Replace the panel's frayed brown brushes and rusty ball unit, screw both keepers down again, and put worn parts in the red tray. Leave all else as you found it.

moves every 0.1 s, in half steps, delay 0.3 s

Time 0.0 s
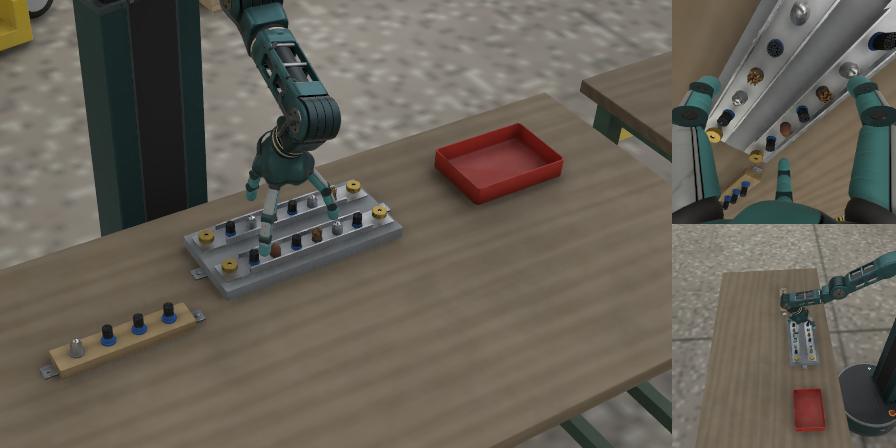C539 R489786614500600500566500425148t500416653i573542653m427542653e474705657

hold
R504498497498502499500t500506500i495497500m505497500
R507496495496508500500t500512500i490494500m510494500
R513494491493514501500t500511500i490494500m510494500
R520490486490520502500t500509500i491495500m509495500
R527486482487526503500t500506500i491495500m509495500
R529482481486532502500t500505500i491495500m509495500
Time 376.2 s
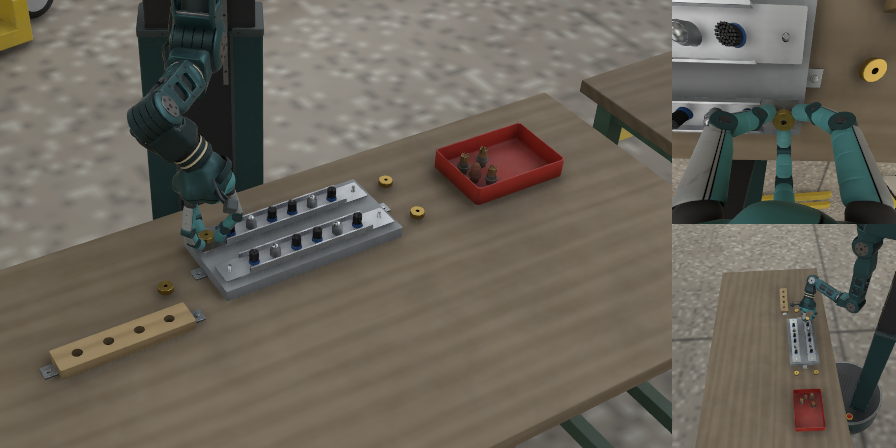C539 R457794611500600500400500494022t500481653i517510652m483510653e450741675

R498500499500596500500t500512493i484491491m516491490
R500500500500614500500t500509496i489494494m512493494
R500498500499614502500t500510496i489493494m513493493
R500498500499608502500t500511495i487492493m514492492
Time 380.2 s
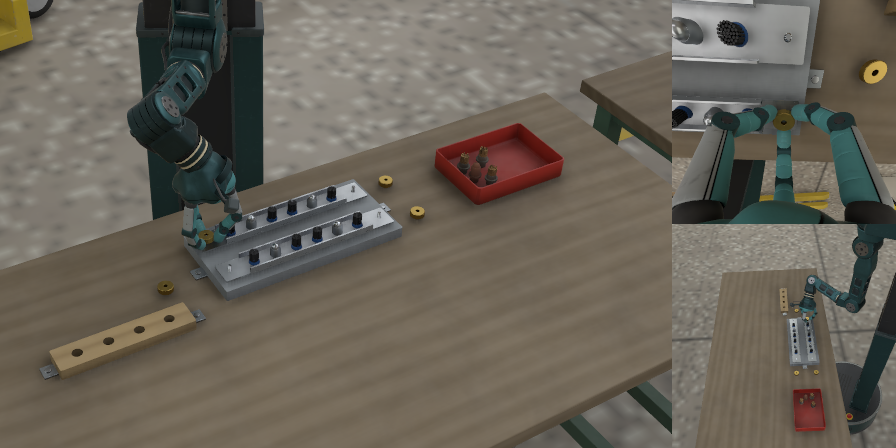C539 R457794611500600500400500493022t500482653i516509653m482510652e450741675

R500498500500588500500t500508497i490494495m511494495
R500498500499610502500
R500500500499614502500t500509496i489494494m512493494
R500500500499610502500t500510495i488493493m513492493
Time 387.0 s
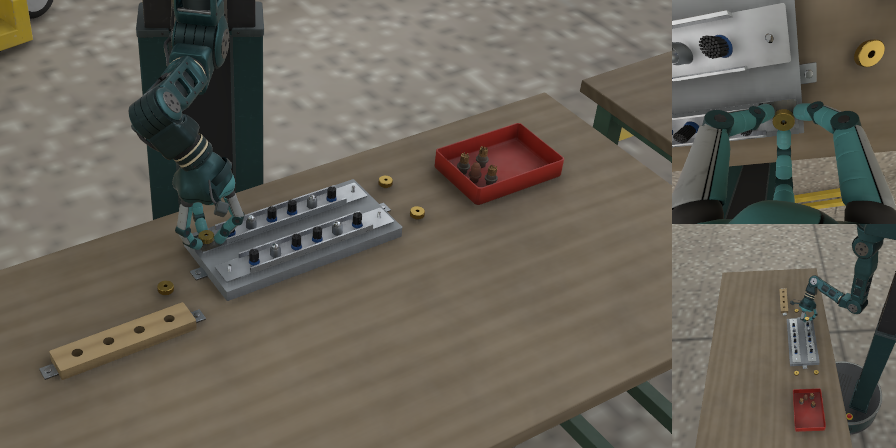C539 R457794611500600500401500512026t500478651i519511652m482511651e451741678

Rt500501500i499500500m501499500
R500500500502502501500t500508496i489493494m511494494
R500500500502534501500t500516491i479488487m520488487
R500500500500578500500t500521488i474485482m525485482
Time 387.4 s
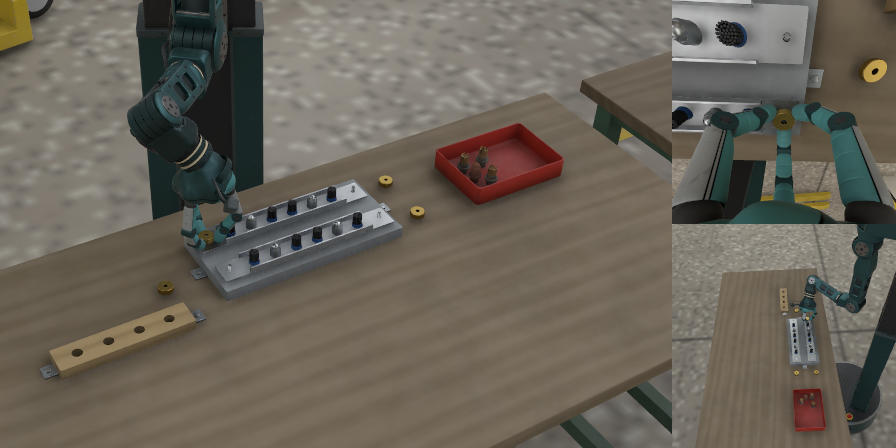C539 R457794611500600500400500494022t500481653i517510653m484510653e450741675

R500498500500608500500t500517491i478487486m522487486
R500498500499616502500t500519490i477487485m524486484
R501498498499612502500t500520489
R498500499499606502500i475486483m523487485
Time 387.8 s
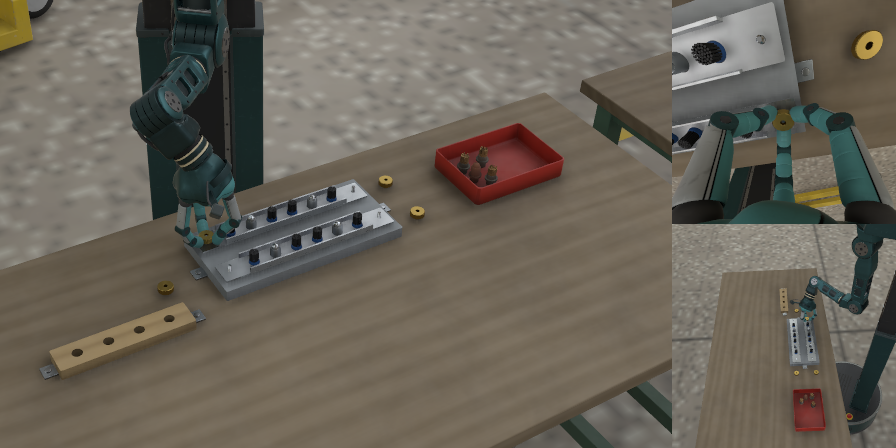C539 R457794611500600501404500530018t500482652i514508651m485509651e451740679

R499500502498584499500t500518490m524486484
R502498501497546500500
Ri478487485
R501498496499504502500
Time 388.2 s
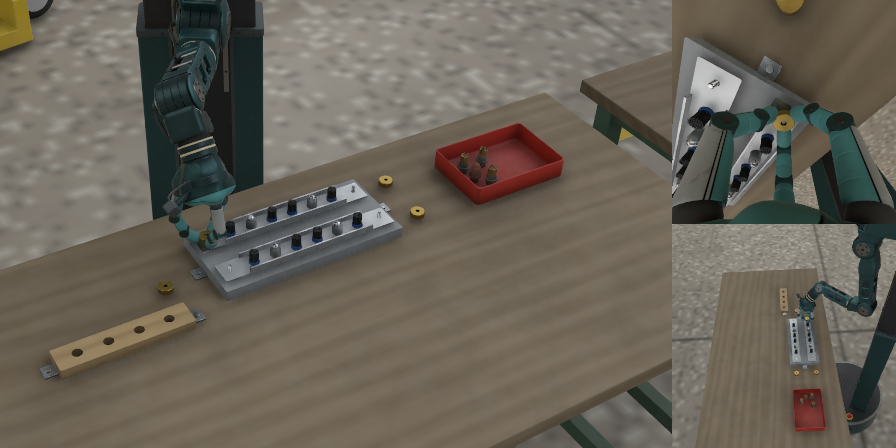C539 R457794611500600502452498588018t500483651i514508651m485509651e451739691

hold
R501500498500500500500
hold
hold
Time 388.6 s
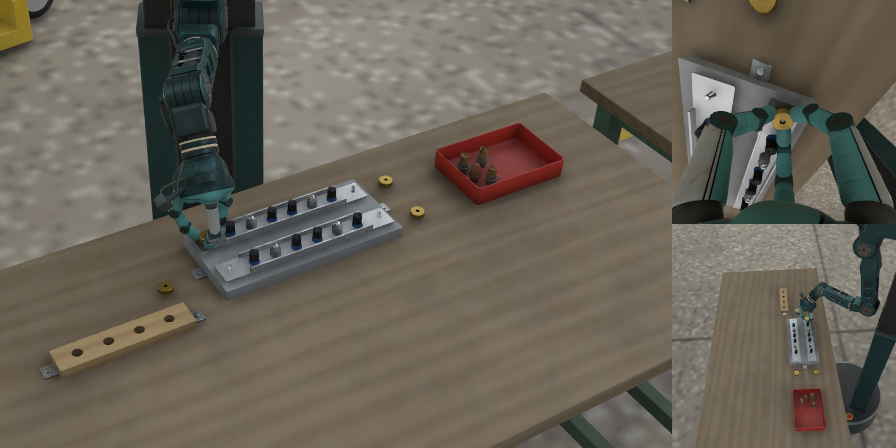C539 R457794611500600501463499593017t500482652i514508651m486508651e450738693

hold
hold
hold
hold
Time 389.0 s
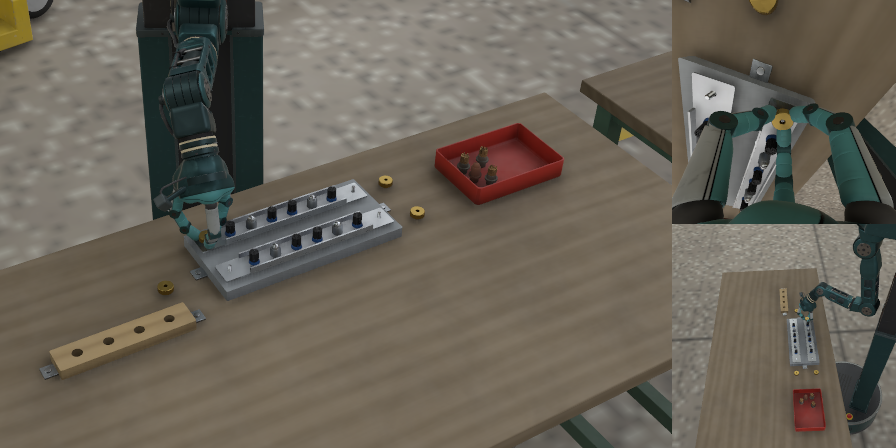C539 R457794611500600500463500593017t500482652i514508651m486508651e450738693

Rt500520489i478486485m522486485
Rt500516493i483489490m517489490
Rt500505498i494496497m506496497
R501498496t500499500i501500500m499500500
Rt500499500
R501498496t500501500
R500486497t500500499
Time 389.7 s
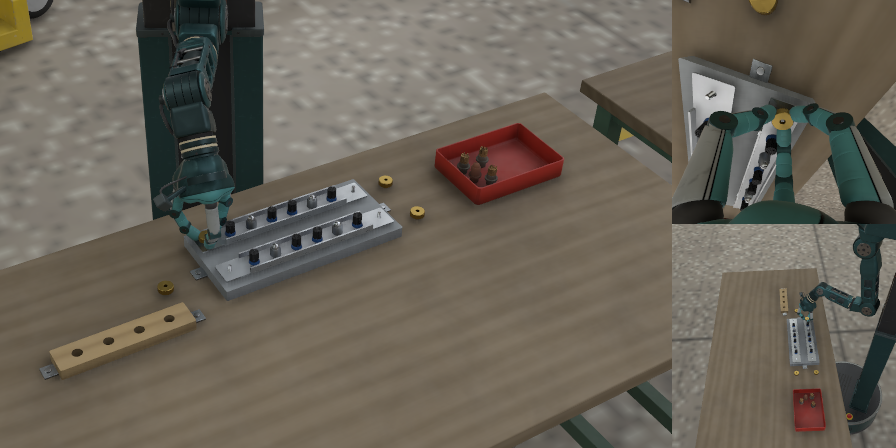C539 R457794611500600500463500593019t500481652i514508651m485509652e450738693

R498472496499498502500t500496499i502501499m498501499
R494464488499492502500t500494500i505503500m495503500
R488464480500484500500t500495501
R477474461501476498500
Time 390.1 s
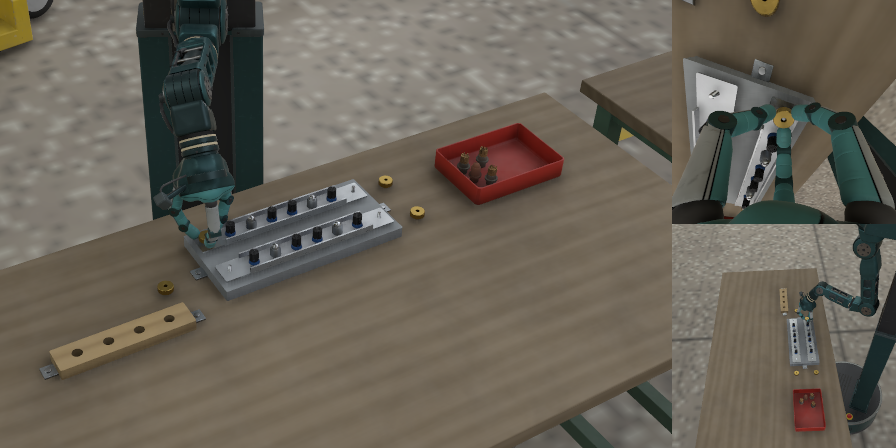C539 R457792611500600500463500593022t500480652i516509652m483510652e450739693

R469486444500470500500i502501501
R463494434500466500500
R462498436500466500500
R464504437500466500500i501500500
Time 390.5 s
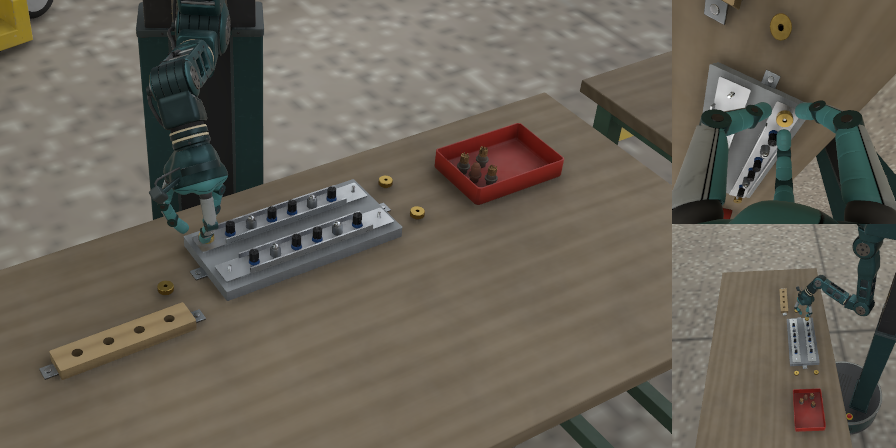C539 R454785605500600500451500587033t500474652i521512652m479512652e451740687

R467510442500468500500
R474520456500474500500
R483530471500482500500
R491534485500488500500
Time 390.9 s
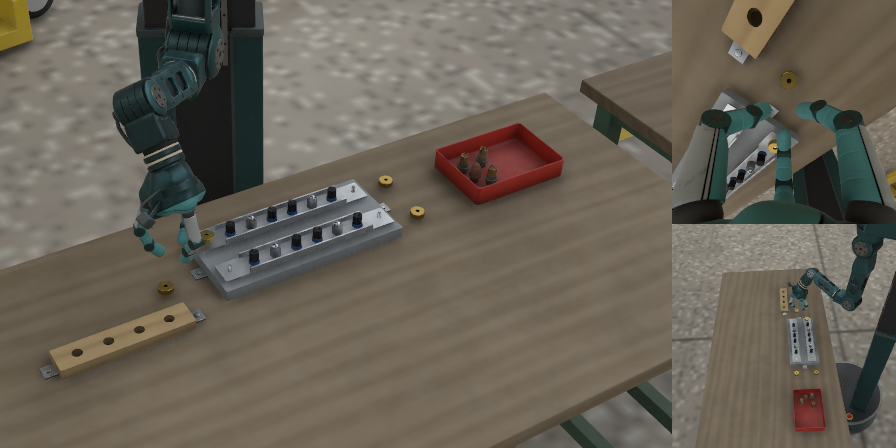C539 R446786591500600500431500573034t500474652i522513652m478512652e449741670

R497528495
R500516500
R500506503
hold
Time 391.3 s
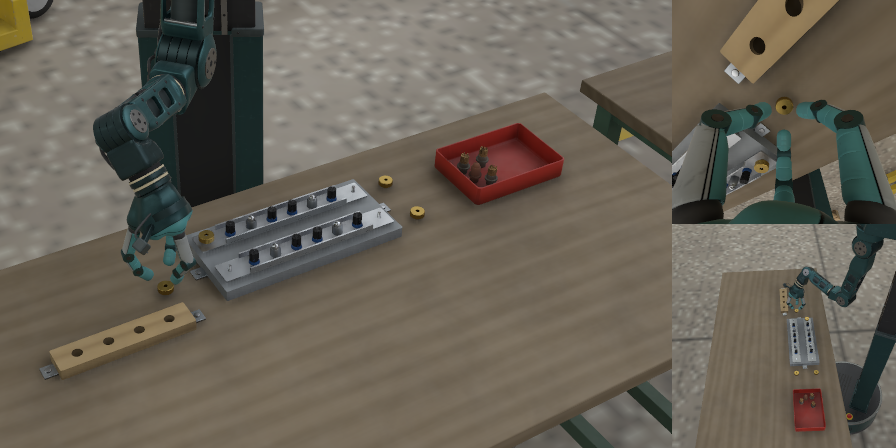C539 R443792586501600500423500563034t500474652i522513652m478512652e446739660

hold
R500510500
R500520500
R502526501
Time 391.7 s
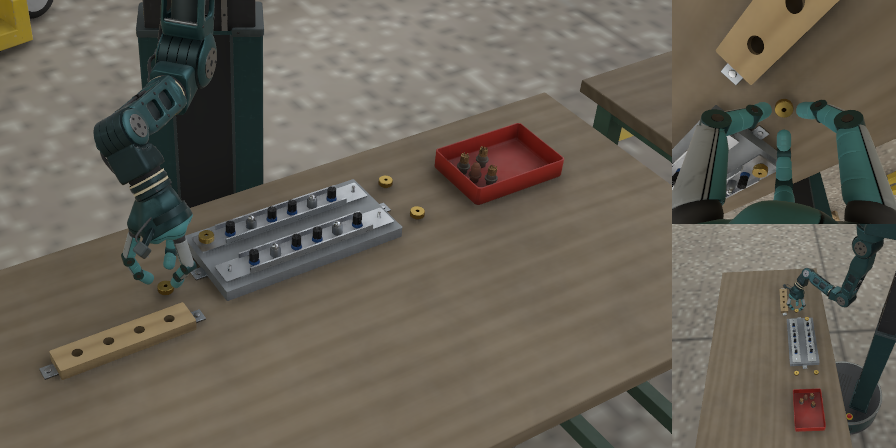C539 R443793586500600500423500564034t500474652i522513652m478512652e446740661

R502526501
R500520500
R500514500
hold
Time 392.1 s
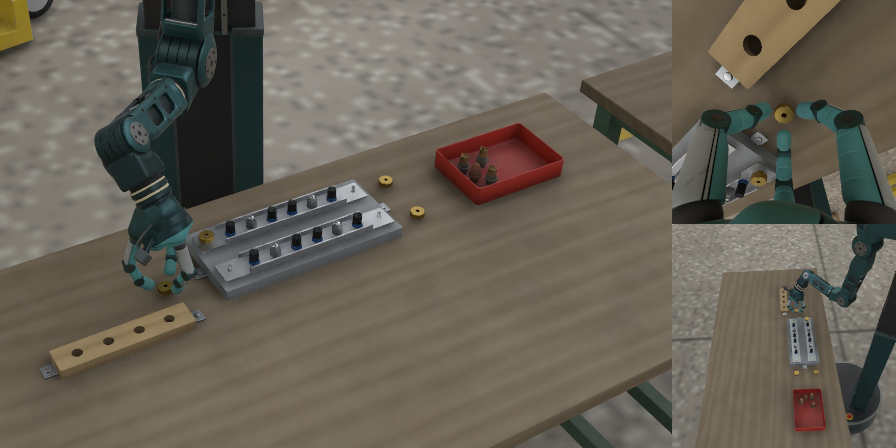C539 R443797586500600500423500564034t500474652i522513652m478512652e446740661

R500502500
hold
Rt500505500i495497500m504498500
Rt500511500i491495500m509495500
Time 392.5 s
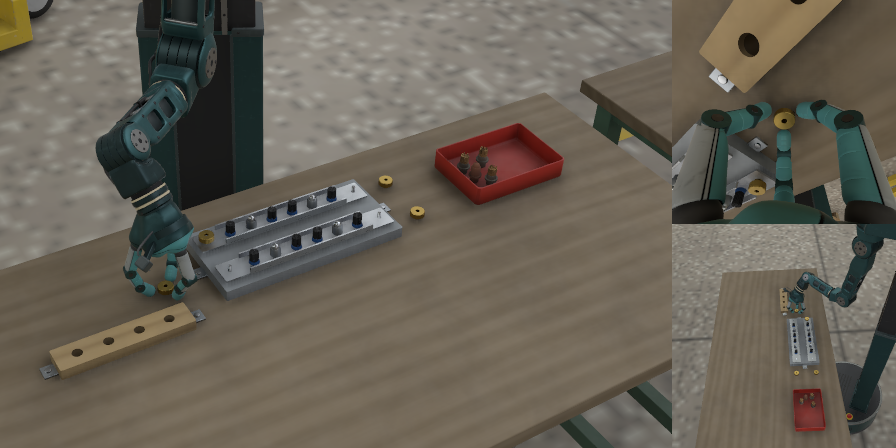C539 R443800586500600500423500564034t500474652i522513652m478512652e446740661

Rt500503499i496498499m504498499
Rt500501500i499499500m501500500
Rt500503499i497498499m503498499
Rt500509497i490494496m509495496
R500502500t500513495i485491492m515492493
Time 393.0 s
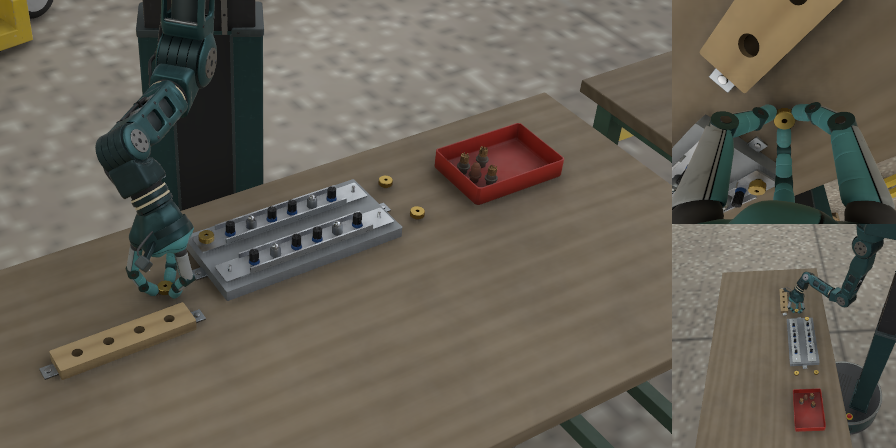C539 R443800586500600500423500564023t500480652i517510652m483510652e446740661

Rt500511495
R500500500
hold
hold
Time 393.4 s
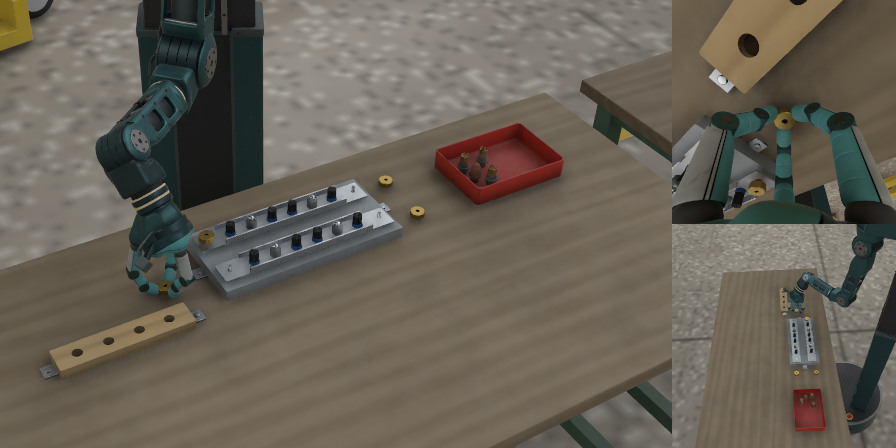C539 R443800586500600500423500564019t500483652i516509652m484509652e446740661

hold
R500486500500498500500
R500470500500492500500
R504454501500482500500
R510446503500472500500
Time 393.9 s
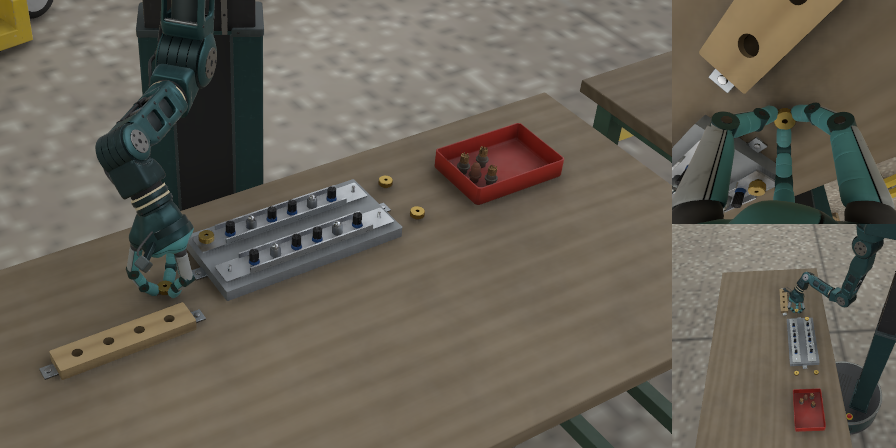C539 R443800586500600500423500564019t500483652i516509652m485509652e446740661

R522450505500464500500
R531460507500462500500t500511495i484491492m514492493
R538474510502464501500t500512495i484491491m515492492
R542486511502464501500m515492492
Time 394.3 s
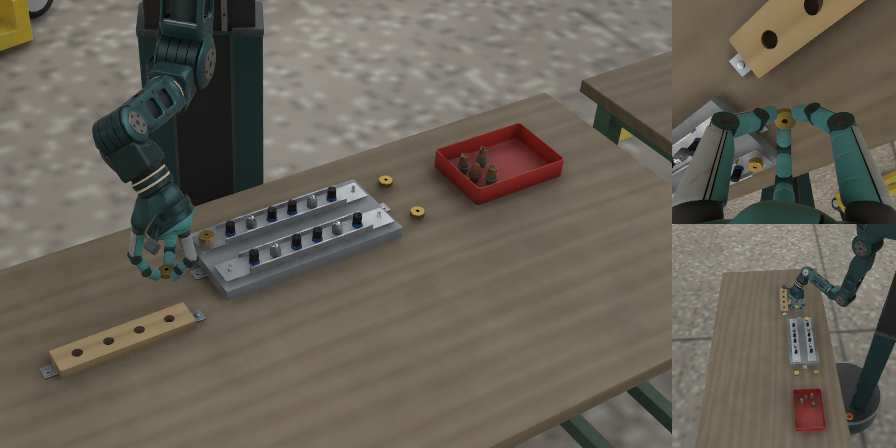C539 R444790587500600500414500551019t500483652i516509652m485509652e446739660

R547496512501464498500m515492492
R547500512501464498500
R547500515501464498500
R548500513500464500500
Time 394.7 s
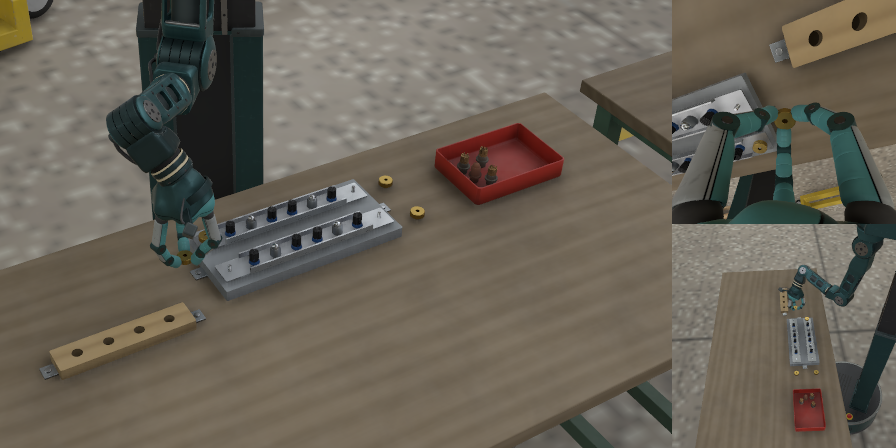C539 R452785589499600500403499526018t500483652i516509652m485509652e447739658

R548506513500466500500
R547510512500470500500
R531516510501480498500
R515520504501490498500
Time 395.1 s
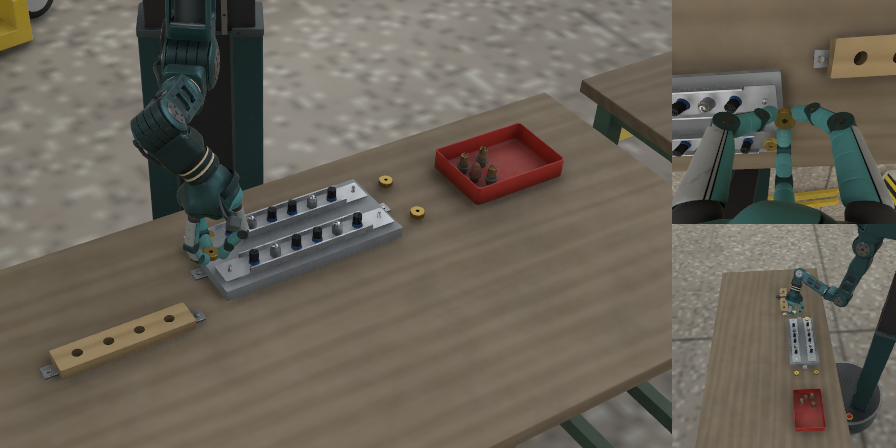C539 R462786592499600500400499500018t500483652i516509652m485509652e449739657

R503514500
hold
R500500500498500499500t500512494i483491491m515493492
Rm515493492
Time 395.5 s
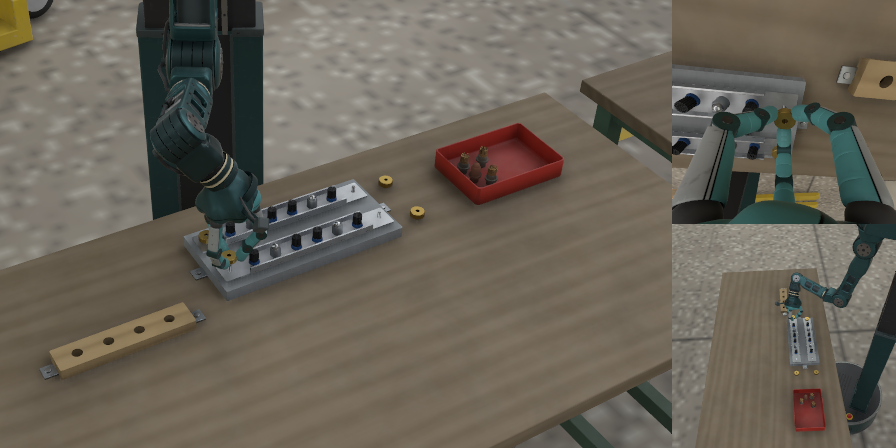C539 R468789593500600501401500487018t500483652i516509652m485509652e450739656

Rm515493492
Rm515493492
R500504500m515493492
R500508500m515493492
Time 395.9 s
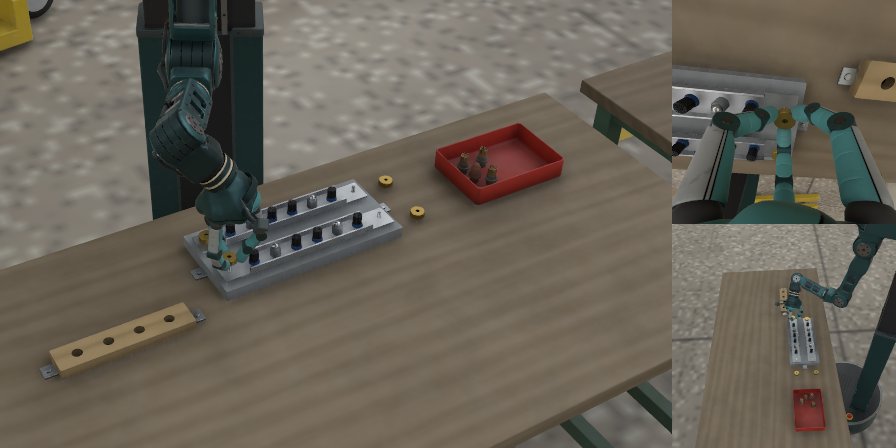C539 R468789593500600500401500487018t500483652i516509652m485509652e450739656

R499510502m515493492
R499510502m515493492
R500510500m515493492
R500510500m515493492
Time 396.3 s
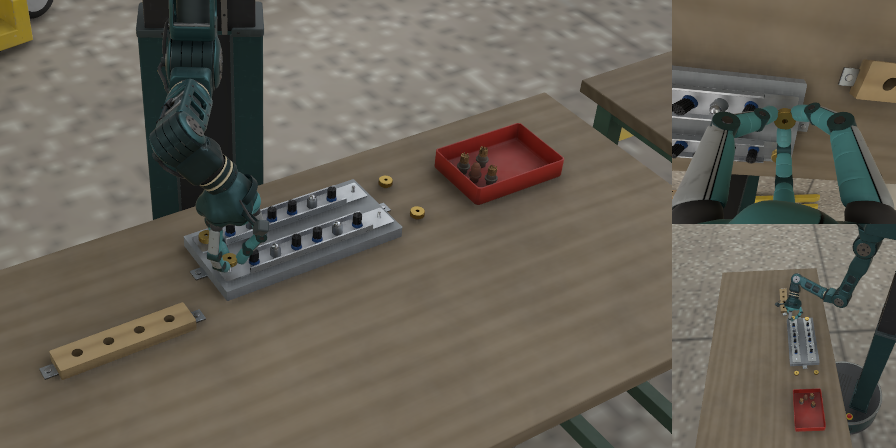C539 R468790593500600500401500487018t500483652i516509652m485509652e450739657

Rm515493492
Rm515493492
Rm515493492
Rm515494492
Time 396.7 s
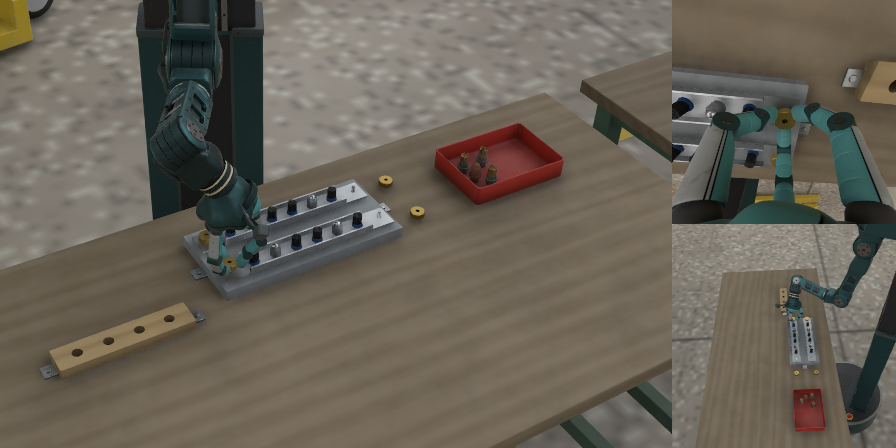C539 R468793593500600500401500487018t500483652i516509652m485509652e450739657

R500502500500508500500m515494492
R500502500500546500500m516494492
R500502500502588501500m516494492
R500502500502610501500m516494492
R499502502500616500500m515494492
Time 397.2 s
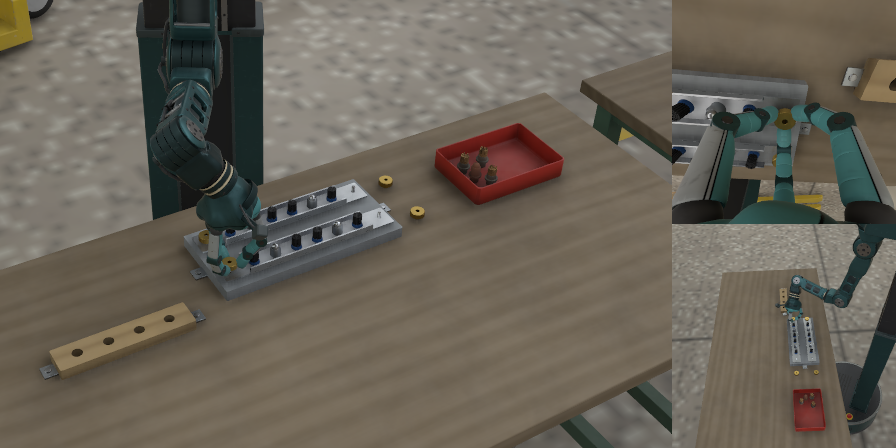C539 R468793593500600500400500493018t500483652i516509652m485509651e450739657

R499502502499614502500i483491491m515494492
R499502502499608502500t500510495i487493493m513495494
R499500502497572500500t500504498i495497498m505498498
R497502500498526499500t500499500i501500500m499500500
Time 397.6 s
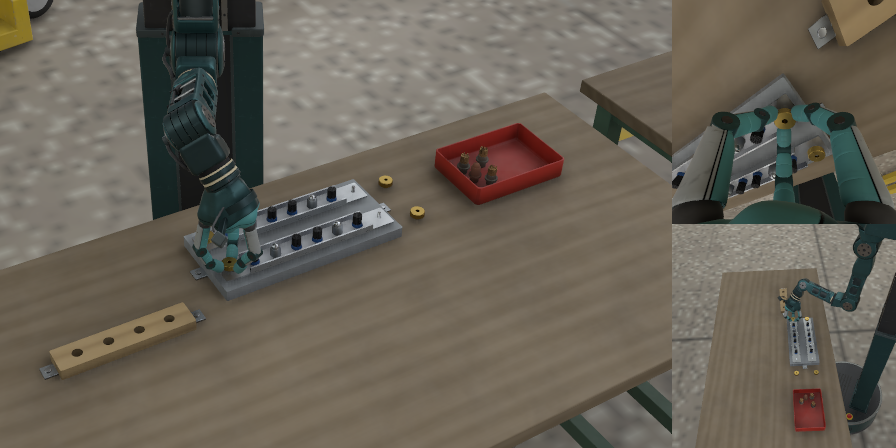C539 R468793593500600501424500565018t500483652i516509652m485509651e450740668

R497502500500470500500t500499500
R499502502502424501500t500499500i502501500m499501500
R500502500500396500500t500498500i502501500m499501500
R500500497500386500500t500498500i503502500m497502500
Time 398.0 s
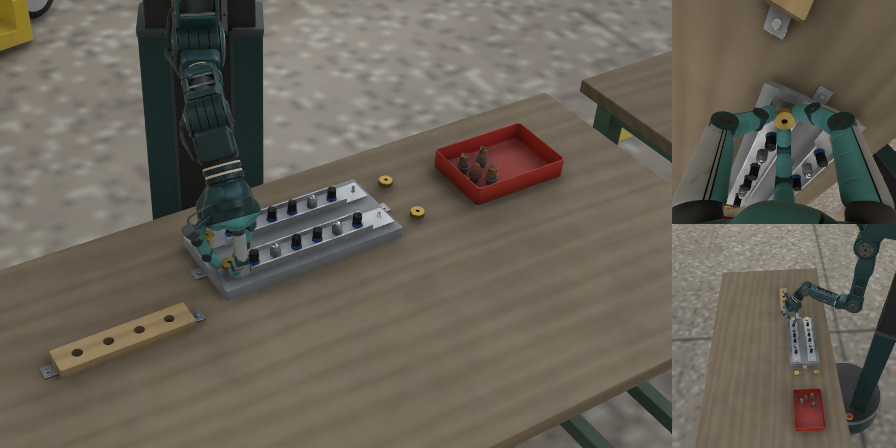C539 R468793593501600500454500589021t500482652i517510652m484509652e450741674

R500500497500386500500m498501500
R501498498501386498500t500501500i499500500m500500501
R501498498501418498500t500505500i496498500m503498500
R501498498501464498500m504498500
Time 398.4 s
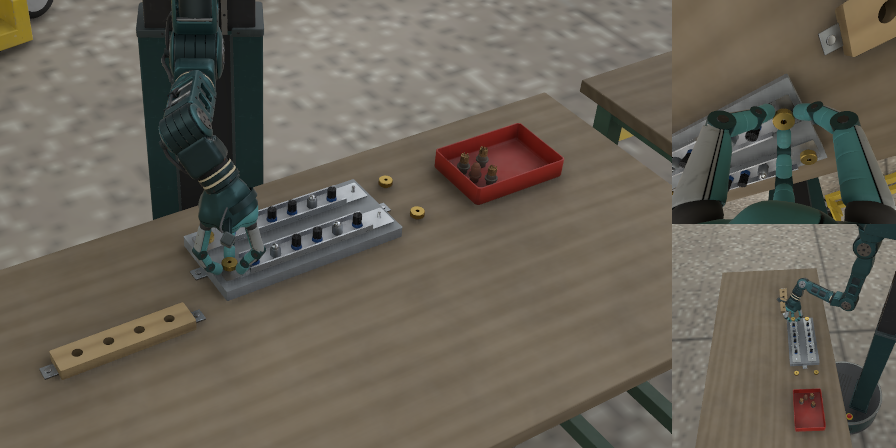C539 R468793593499600500410499544025t500479652i519511652m482510652e450740667

Rt500505500i496498500m504497500
R499500502t500501500i499499500m501499500
R499500502500532500500t500506497i493496496m507496496
R497502500499578502500t500511494i487492492m513492492
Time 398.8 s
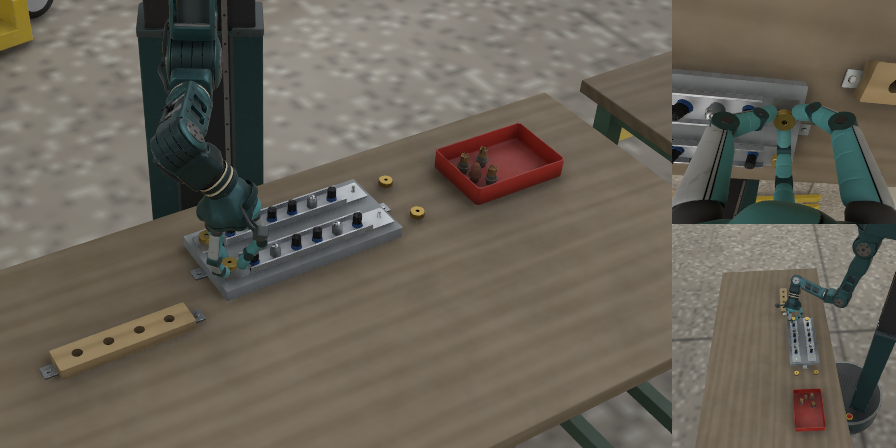C539 R468793593500600500401500488022t500482653i517510652m483510652e450739657

R499502502499608502500t500514493i484490490m516491490
R499500502500616500500i485491492
R499498502500616500500m515491492
R499498502499612502500t500512494i486492492m514492492
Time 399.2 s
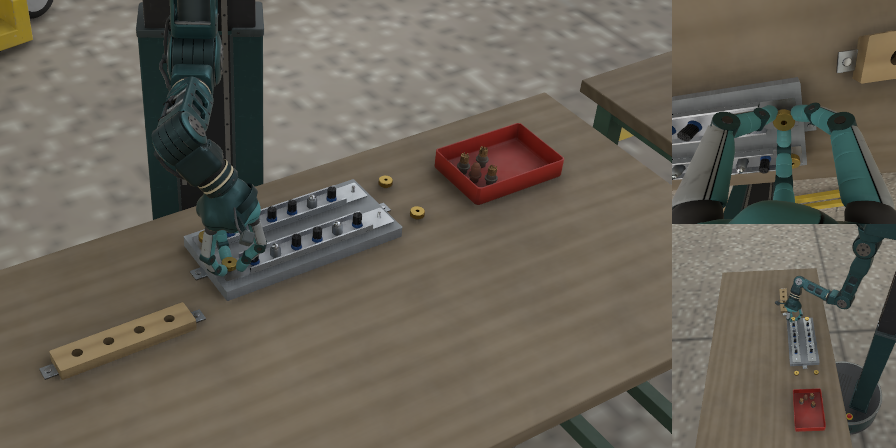C539 R468793593500600500403500523019t500483652i516509652m484509652e450740661

R502498501497582500500t500506498i493496497m507496497
R502498501497538500500t500499500i501500500m501500500
R502498501500484500500m499500500
R499500502500434500500t500498500i501501500m499501500
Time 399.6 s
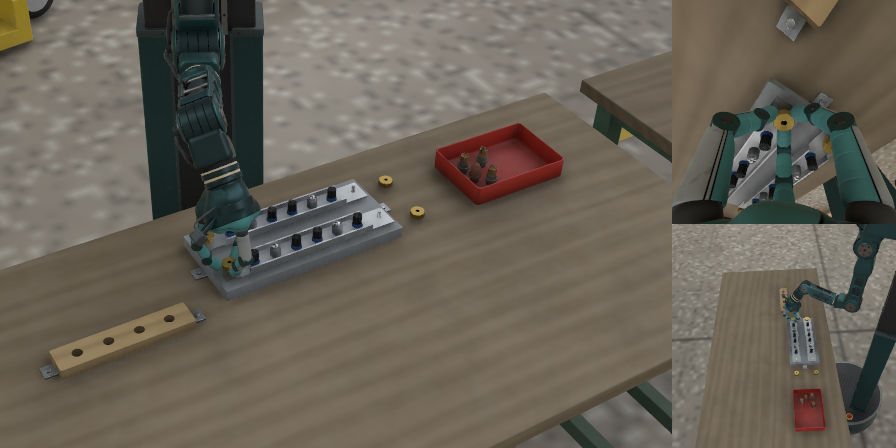C539 R468793593500600501448499586019t500483652i516509652m484509652e450741672

R500502500500404500500t500499499i501501499m498501499
R500500500500390500500t500498499i503501499m497502499
R500498500500386500500i501501500m498501500
R500498497498384499500t500497500
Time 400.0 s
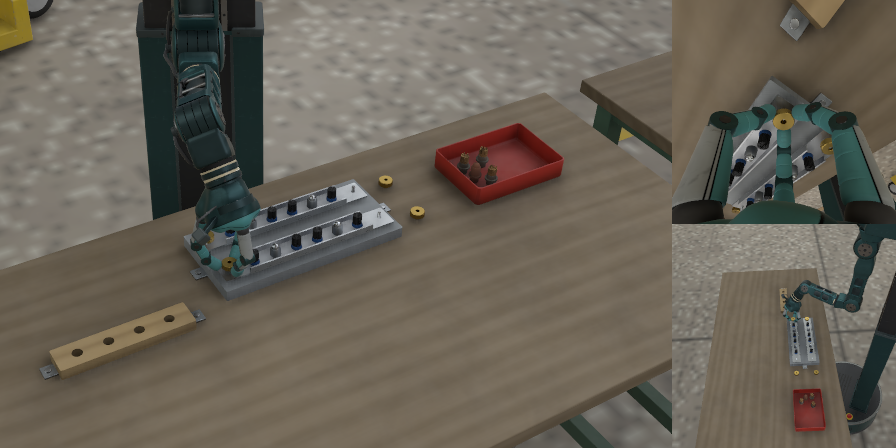C539 R468793593500600501431500573023t500480653i517510652m483510652e450741672

R500500497500406497500t500504500i498499501m502499501
R500500497501448498500t500504501i497498501m503498501
hold
Rt500499500i496498500
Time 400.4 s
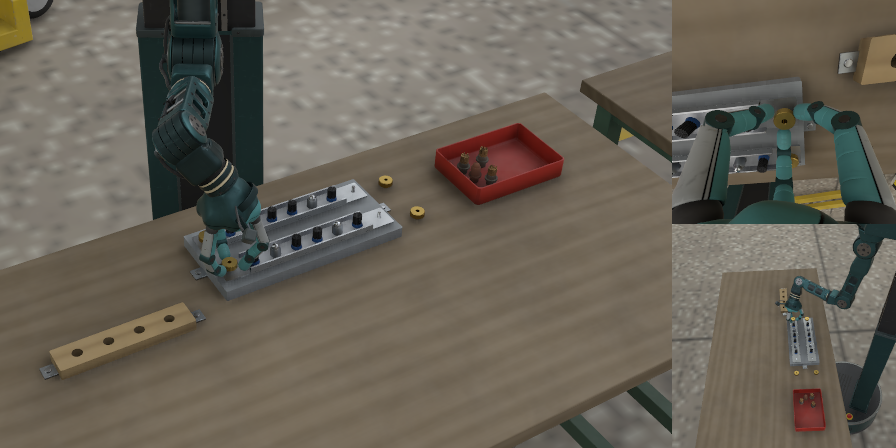C539 R468793593500600499400500500028t500478652i519511652m481511652e450740661

R499500502500522500500t500502499i498499499m503498499
R500500500502566501500t500506497i493496496m508496496
R500500500502602501500t500507497i493496496m508495496
R500500500499614502500t500508497i491495496m509495496
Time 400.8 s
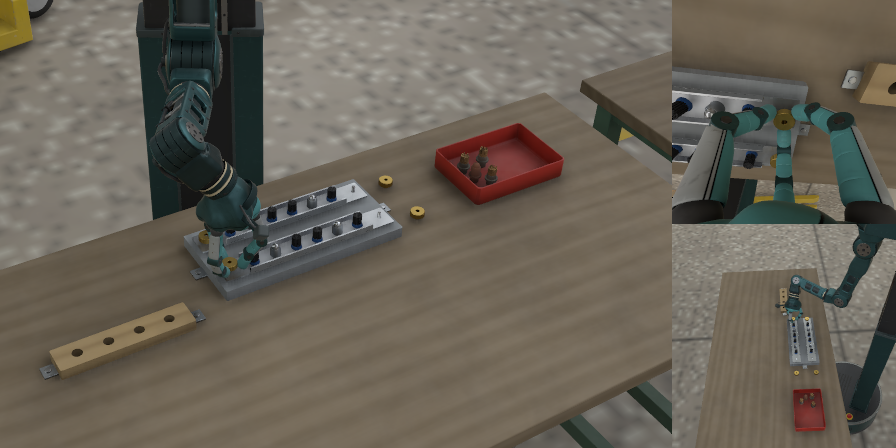C539 R468793593500600500401500488023t500480653i516509653m483510653e450739656

R499500502497614500500t500509497i490494495m510494495
R499500502499612502500t500510496i489493494m512493494
R500498500500594500500t500506498i493496497m507496497
R500500500498554499500t500501499i499499499m501500499
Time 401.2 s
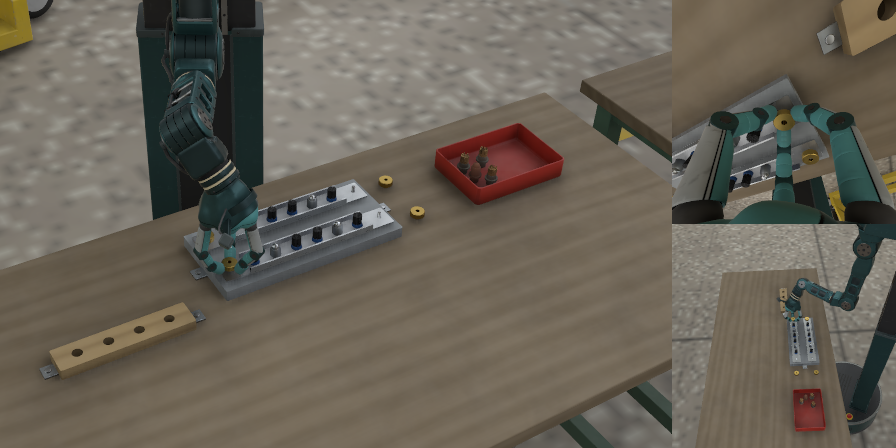C539 R468793593500600501417499555020t500482652i515509652m484509652e450740666

R500500500498502499500t500499500i501500500m499501500
R499500502499448502500t500498500i501501500m498501500
R499500502500410503500t500498500i502501500m498501500
R500500500500392500500t500497500i502501500m498501500
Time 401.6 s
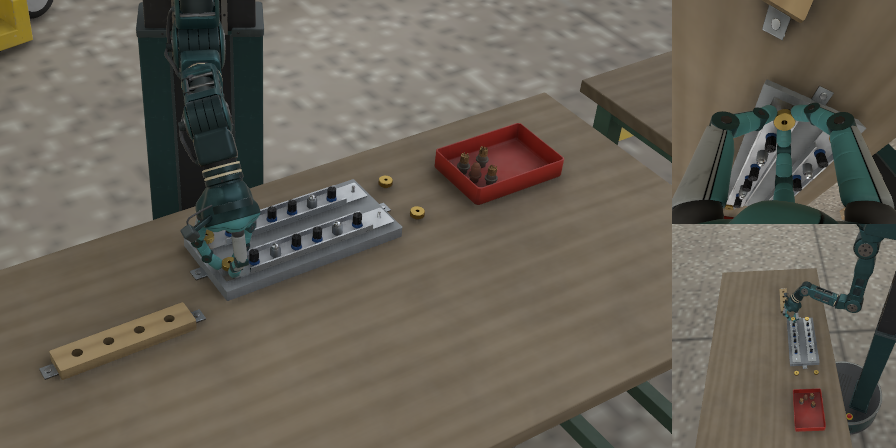C539 R468793593501600500456500590021t500481652i516509652m483510652e450741674

R501500498501386498500t500497499i503501500m498501500
R500500497501386498500m498501500
R500498497500396500500t500504500i497498500m503498500
R501498498500436500500t500504501m504497500
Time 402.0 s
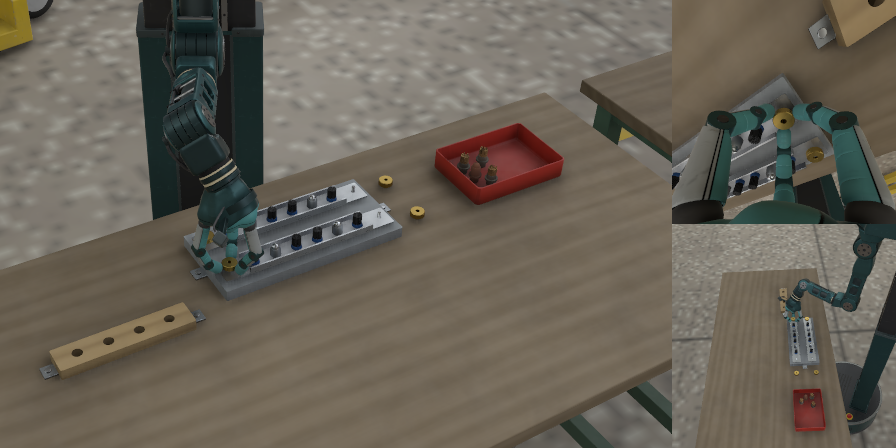C539 R468793593500600500411500546026t500478653i518511652m481511653e450740669

R500500500i496498500
R499500502501496498500t500505500i496497500
R500500500500510500500t500503499i495497498m505497498
R500502500500550500500t500508496i489494494m511494494
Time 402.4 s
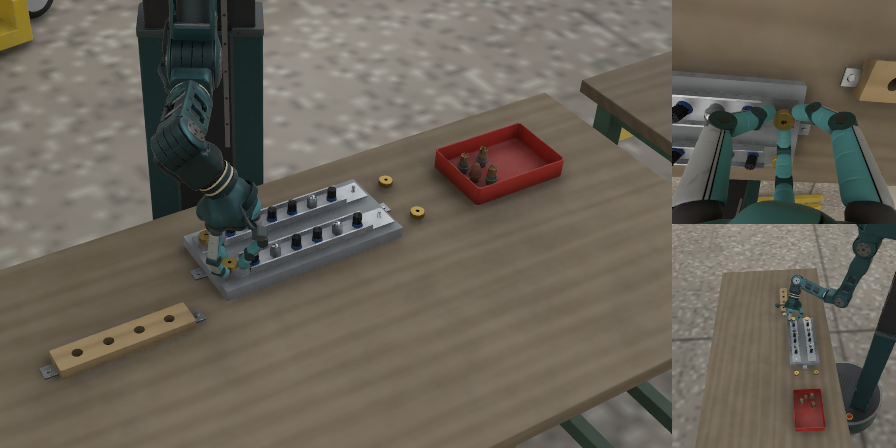C539 R468793593500600500401500488023t500480653i517510653m483510653e450739657

R499502502502592501500t500509495i488493493m513493493
R499500502500612500500t500508496
R502500501500616500500t500509495i488493493m513493493
R502500501499614502500t500510495i486492492m514492492
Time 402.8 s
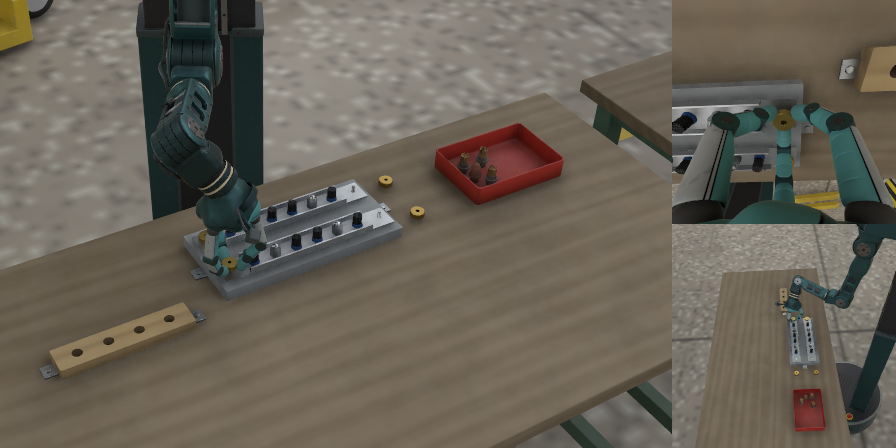C539 R468793593500600500401500511019t500482652i515509652m484509652e450739659

R502498501497604500500t500508496i489494494m511493494
R503498500497566500500t500503499i496498498m504498498
R503498500498518499500t500499500i501500500m499500500
R500500500500462500500i501501500m499501500
